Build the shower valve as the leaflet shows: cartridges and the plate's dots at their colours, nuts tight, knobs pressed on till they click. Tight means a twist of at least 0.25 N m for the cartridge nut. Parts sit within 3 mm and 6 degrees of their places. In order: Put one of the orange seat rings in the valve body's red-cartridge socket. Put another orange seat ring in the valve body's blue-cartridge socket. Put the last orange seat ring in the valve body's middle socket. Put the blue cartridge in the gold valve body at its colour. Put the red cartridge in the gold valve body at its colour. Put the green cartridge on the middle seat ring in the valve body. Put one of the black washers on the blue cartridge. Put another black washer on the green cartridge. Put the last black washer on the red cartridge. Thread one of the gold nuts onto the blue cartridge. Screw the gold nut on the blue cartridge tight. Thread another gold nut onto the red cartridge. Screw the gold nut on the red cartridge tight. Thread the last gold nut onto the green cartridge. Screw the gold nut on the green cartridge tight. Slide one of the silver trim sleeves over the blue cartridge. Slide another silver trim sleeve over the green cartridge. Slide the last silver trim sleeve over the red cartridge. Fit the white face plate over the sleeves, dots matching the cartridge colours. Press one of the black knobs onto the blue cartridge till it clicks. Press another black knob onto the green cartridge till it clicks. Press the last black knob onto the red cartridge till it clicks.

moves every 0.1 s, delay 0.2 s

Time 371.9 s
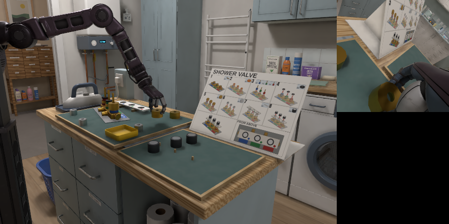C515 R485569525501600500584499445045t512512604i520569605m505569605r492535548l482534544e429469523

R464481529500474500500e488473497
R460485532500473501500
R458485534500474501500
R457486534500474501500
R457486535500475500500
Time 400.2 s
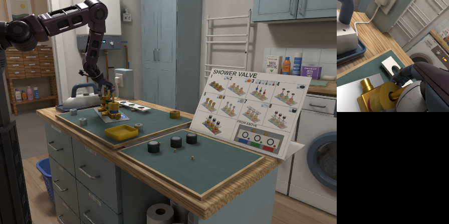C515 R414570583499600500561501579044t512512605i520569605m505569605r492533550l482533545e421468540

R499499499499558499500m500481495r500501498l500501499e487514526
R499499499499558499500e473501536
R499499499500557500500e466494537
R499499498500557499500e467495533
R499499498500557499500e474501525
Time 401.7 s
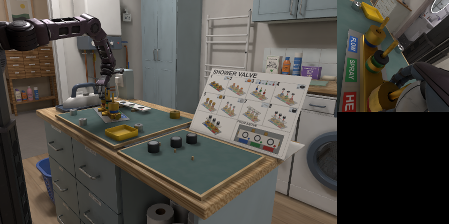C515 R415571584501600500459500409044t513511605i520568605m506568605r492536547l482535543e409482560

R497498498500558500500
R497498498500555500500
R497498499500542501500
R497498499500529501500
R497498500500522500500t506536489i498483497
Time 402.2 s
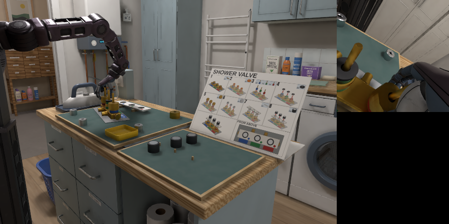C515 R415571583500600499402500482044t511511604i520567605m506568605r492536547l482535543e421480546

R497498500501521500500
R497498500501521500500
R497498500500521500500t508537489
R497498500500520500500
R498498500500521500500
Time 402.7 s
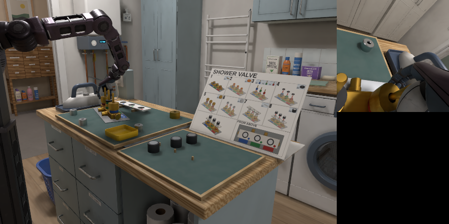C515 R415571583500600500402500522044t509511604i521567605m506568605r492536547l482535543e424477540

R498498500501521500500t510537488m498483495
R498498500501521499500
R498498500500521499500t513537488m498482495
R498498500500521500500
R498498500500522500500t516537488
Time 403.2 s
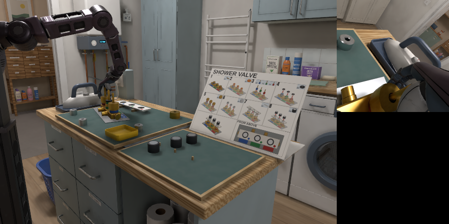C515 R415571583500600500416500554043t506511604i521566605m506568605r492536547l482535543e425473535

R498498500500522499500
R498498500500522499500t519537488
R499498500500520499500
R500499501500513499500
hold
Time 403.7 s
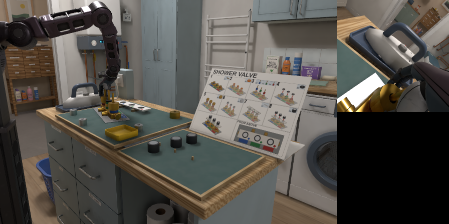C515 R414571583499600499440500580043t511511604i522565606m506569605r492536547l482535543e427471529

R501499502501503499500
R502499502501502499500t503532489i496485497m498480494
Rt499530490
Rt498528492i497487497m499481495
Rt499514497i499494499m500491498
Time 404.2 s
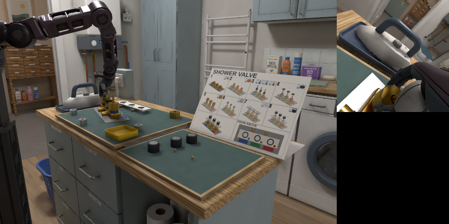C515 R413571583499600500447500585038t522516604i520564605m505569605r492536547l482535543e428472528

Rt501500500i501500500m501500500
Rt501498500i501503500m500503500
R503499502t501497500i500505500m500504500
Rt497487500i499511500m500511500r500500501l500500501
Rt492487500i498510500m500511500r500499503l501498503
Rt491491500i499506500m500505500l500498504
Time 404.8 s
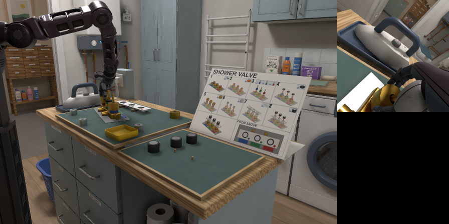C515 R414571583499600500448500585047t523512604i521569606m506572605r492536547l482535543e428472528

Rt494499500i499500500m499496500r500498505l500499502
R499498500500493500500t497502500r500500503l500500501
R499497500500483500500r500500503l500500501
R499495500500470500500t499501500r500500503
R498493501500458500500r500500502l500500501
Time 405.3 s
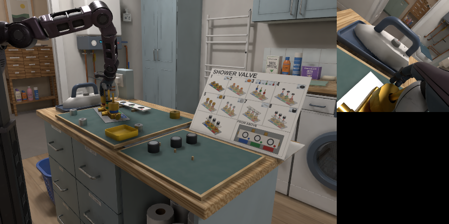C515 R414570583500600500442500582061t514502605i520576606m505576606r492534552l482533547e427471530

R499491500500450500500l501500501
R499490499500447500500r500499501l501500501
R500491499500447500500l500500501e491515523
R499491499500446500500l500500502e487513526
R499490499500446500500e483510530
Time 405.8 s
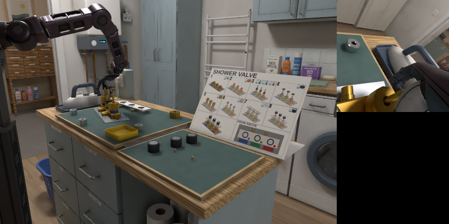C515 R414566583500600500402500518060t513503605i520575606m505575606r492534555l482533548e423475541

R498490500500446500500
R498490500500447500500
R498491499500447500500e474495527
R499490499500447500500e470488526
R499490499500446499500e468482523
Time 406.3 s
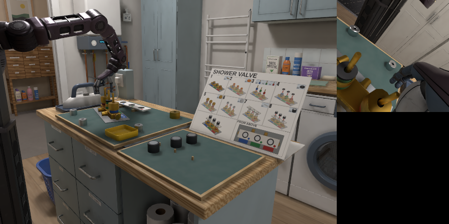C515 R414562584500600500427500432060t513503605i520575606m505575606r492533555l482533550e413476554

R499490499500446499500e469479518
R499490499500446500500e473477511
R499490499500446500500e482477503
R500490499500446500500e488476497
R500490499500447500500e494477492
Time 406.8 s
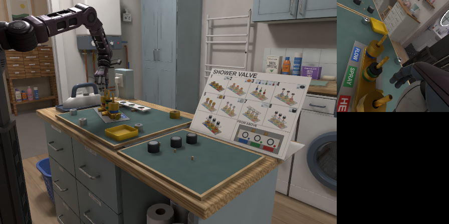C515 R414558584500600500512500401060t513503605i520575606m505575606r492533555l482533550e399465562

R500490498500446500500e504480485
R499490499500447500500e514483478
R499490499501447500500t499499500i500501500m500501500e517485475
R508488497501460499500e516485475
R521486491500478499500e516487474
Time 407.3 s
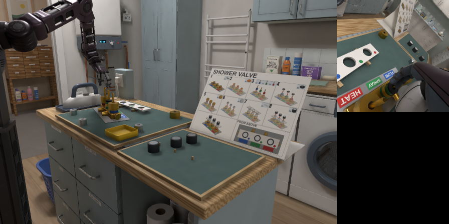C515 R414553583499600499586500450060t513503605i520575606m505575606r492533555l482533550e402455554

R536491486e519493475
R547501481500499500500e521500476
R552509480
R553511479500499500500
R552510479500499499500
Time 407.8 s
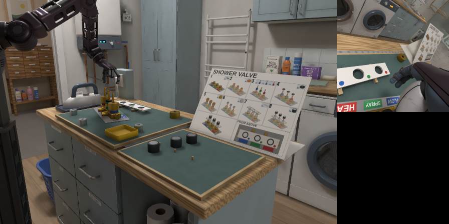C515 R430550578499600500597501477062t512502605i520576606m505576606r492533555l482533550e411453541

R553510479500499499500
R553511479501499499500
R553511480501499499500
R554511479500499499500
R553510479500499499500
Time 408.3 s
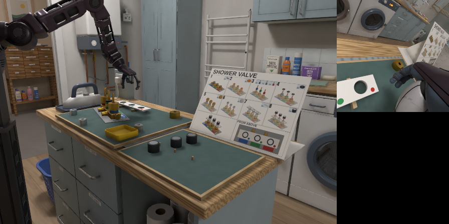C515 R459557566499600500598501479062t512502605i520576606m505576606r492533555l482533550e419458534

R553510480500499499500
R553510480500499499500
R553510480500499499500
R554510479501499498500
R552511480501499498500
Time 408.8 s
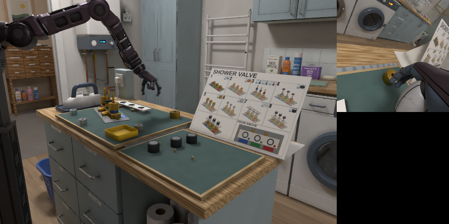C515 R483562557499600499598501482062t512502605i520576606m505576606r492533555l482533550e427470529

R550513481500499499500
R537515487500499499500
R521517493
R508514497
hold
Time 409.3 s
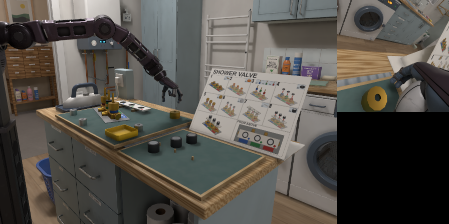C515 R506570548499600499599501484062t512502605i520576606m505576606r492533555l482533550e432489525

hold
hold
R498500500
R499505501
R499511501501500500500
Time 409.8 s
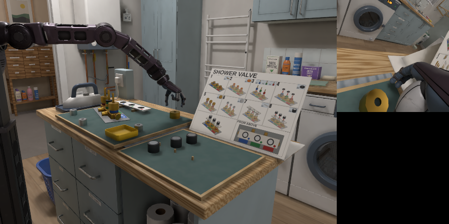C515 R507572548500600499599500484062t512502605i520576606m505576606r492533555l482533550e432492525

R499518501
R498521500
R498519500
R498514500
hold
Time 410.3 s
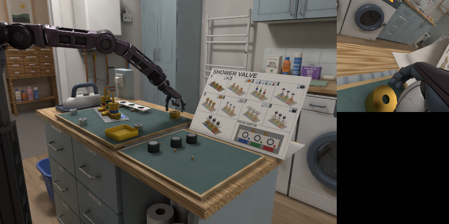C515 R507581548499600500599501484062t512502605i520576606m505576606r492533555l482533550e432501525

R498502500
hold
Rt500506500i500496500m500494500
Rt500512500i500490500m500488500
hold
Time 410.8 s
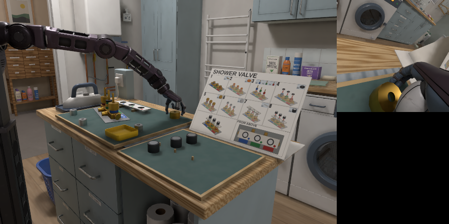C515 R507583548500600500599500484060t512503605i520576606m505575606r492533555l482533550e432503525

Rt500504500i500496500m500495500
Ri500501500m500498499
Rt501510499i500497499m500495498r500501498l500500499
Rt501517498i499494499m500491498r500500497l500500498
Rt501519497i499492499m500490498l501500498
Rt501519497i499491499m500488498r500500498l501500498
Rr500500498l501501498
Rr500500498l500500498
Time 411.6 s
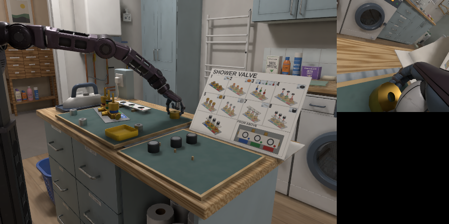C515 R508583548500600500599500484045t513511604i520569605m505568606r492534552l483533547e432503525

Rr500500498l500500498
hold
Rr500500498l500500498
hold
R497498500
Rr499501499l500501499
hold
R498497500
hold
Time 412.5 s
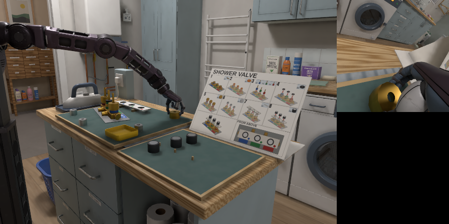C515 R507583548500600500599500484045t513511605i520569605m505568606r492534548l482534544e432503525

Rt500519497r500501499l500501499
hold
R497493500
R496483500
R490472501
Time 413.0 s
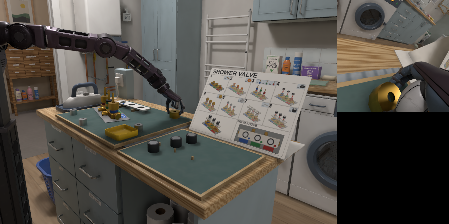C515 R507582548500600500599500484045t512511605i520569605m505568606r491535547l482535543e432502525

R478462503500499500500
R464462506500498500500
R452468509500497500500
R445477510499497500500
R443480511500497500500
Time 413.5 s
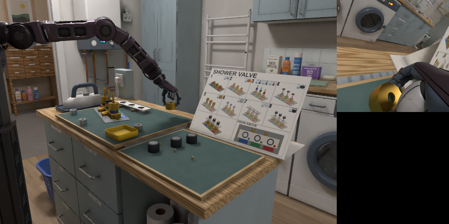C515 R498568550500600501599500486045t512511605i520569605m505568606r491535547l482535543e430476526

R442480511500497501500e483462504
R442480511500496501500
R443480510500496501500
R444480510500497501500
R444480510500497501500
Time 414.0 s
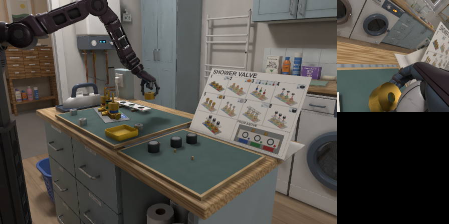C515 R468557556501600501600499492045t512511604i520569605m505568606r491535547l482535543e421457528

R444481510500497501500
R444481510499497500500
R444481511499497500500
R445482510500496501500e490487499
R447483510500496501500e497494495
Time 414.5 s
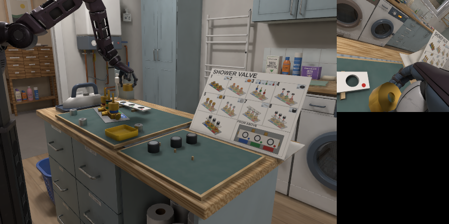C515 R444549561501600500600499497045t512511604i520569605m505568606r491535547l482535543e413446528

R457491508e508506494
R473505505e514517500
R487511503
Rt502519497r500501499
R497501500
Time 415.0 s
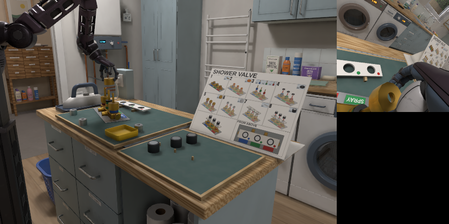C515 R424545564501600500600499501045t512511605i520569605m505568606r491535547l482535543e416448527

hold
hold
hold
hold
R500500500
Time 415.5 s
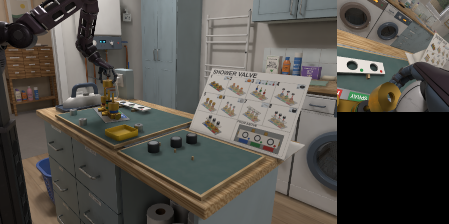C515 R424546565500600500600500501045t512511605i520569605m505568606r492536547l482535543e416448527

R500500500
R500500499500499500500
hold
hold
R499499500
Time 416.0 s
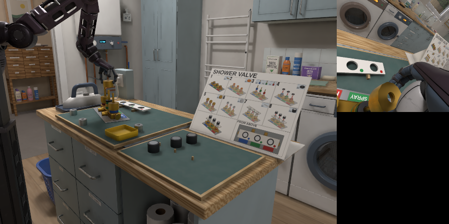C515 R424547565500600500600500501045t512511605i520569605m505568606r492536547l482535543e416449527

R499500500
R499504500
R498509500
R498511500
R499511500
R499514499
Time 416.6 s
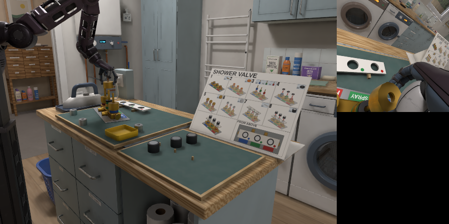C515 R424549565500600500600500502045t512511605i520569605m505568606r492536547l482535543e417451529

R499517499
R499521500
R499523500
R499524500
R498523500
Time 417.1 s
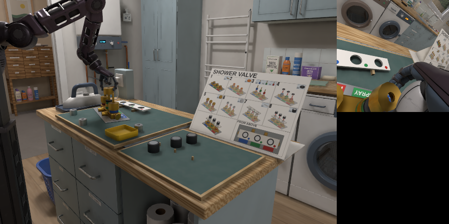C515 R424558565500600500600500502045t513511605i520569605m505568606r492536547l482535543e422461532

R499520500
R499517499
R499510499
hold
hold
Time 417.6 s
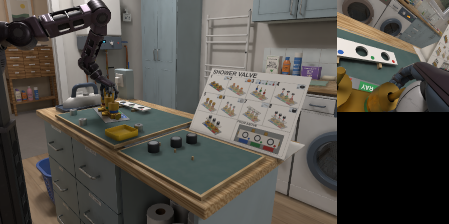C515 R424569564500600500600500502045t513510605i520569605m505568606r492536547l482535543e425471534

R499499500500523500500t500518497e492500515
R499499500500546500500t500517498i500493500m501490498e483498529
R498500500499559500500t500516498m500491498e476495537
R498500500500561500500t501515498i499495500m500492498e477495532
R498499500500560500500e485502522
